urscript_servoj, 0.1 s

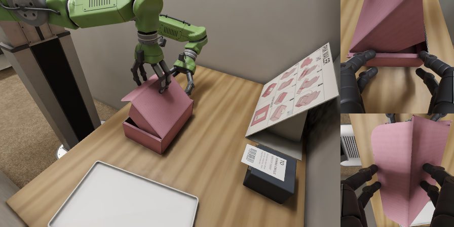R joints -26 5 74 21 42 -122 69, 525 23 965, 2 0 -100, 100 0 2, 79, tips 18 -41 147, 18 53 147, -18 53 147, -18 -41 147. L joints 15 16 41 22 82 -113 19, 563 139 876, 1 -73 -68, -100 0 -1, 76, tips 19 46 147, 18 -46 146, -18 -46 147, -18 46 147. Torso joints 779. Base. Camera 854 -410 1318, -36 64 -68, 86 51 3
servoj([-0.4604, 0.0882, 1.2886, 0.3614, 0.7341, -2.1373, 1.1971]) # right
rq_move(95) # right
set_thumb([0.018, -0.041, 0.147]) # right
set_index([0.018, 0.053, 0.147]) # right
set_middle([-0.018, 0.053, 0.147]) # right
set_ring([-0.018, -0.041, 0.147]) # right
servoj([0.2531, 0.2749, 0.7134, 0.3884, 1.4350, -1.9710, 0.3273]) # left
rq_move(101) # left
set_thumb([0.019, 0.046, 0.147]) # left
set_index([0.018, -0.046, 0.146]) # left
set_middle([-0.018, -0.046, 0.147]) # left
set_ring([-0.018, 0.046, 0.147]) # left
set_torso([0.779])
set_base([0.000, 0.000, 0.0000])

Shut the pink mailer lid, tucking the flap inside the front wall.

servoj([-0.4616, 0.0780, 1.2710, 0.3951, 0.6927, -2.0927, 1.1701]) # right
rq_move(105) # right
set_thumb([0.018, -0.043, 0.147]) # right
set_index([0.018, 0.043, 0.147]) # right
set_middle([-0.018, 0.042, 0.147]) # right
set_ring([-0.018, -0.035, 0.146]) # right
servoj([0.2450, 0.2815, 0.6934, 0.3874, 1.4091, -1.9532, 0.3210]) # left
rq_move(89) # left
set_thumb([0.017, 0.046, 0.147]) # left
set_index([0.018, -0.052, 0.147]) # left
set_middle([-0.018, -0.046, 0.146]) # left
set_ring([-0.018, 0.045, 0.147]) # left
set_base([0.000, 0.000, -0.0004])
